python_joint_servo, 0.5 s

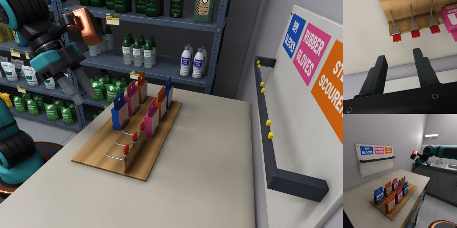R joints 37 -18 108 9 59 -17, 499 -294 221, 49 -20 -85, 38 92 0, 40. Camera 643 -777 481, 14 82 -55, 99 -12 6
arm.servo_j([0.649, -0.308, 1.886, 0.158, 1.026, -0.301])
arm.gripper.move(0.040)

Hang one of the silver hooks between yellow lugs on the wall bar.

arm.servo_j([0.647, -0.262, 1.931, 0.173, 0.925, -0.319])
